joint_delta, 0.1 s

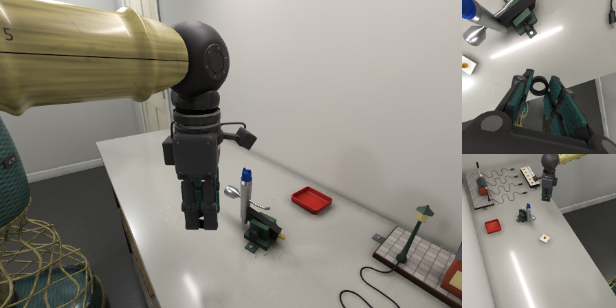R joints 138 63 46 99 -70 -88 -132, 703 -482 991, 0 0 -100, -35 -94 0, 29. Torso joints 503. Camera 655 -761 1225, 30 86 -42, 95 -32 1

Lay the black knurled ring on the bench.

R473512489517478537596471 T501
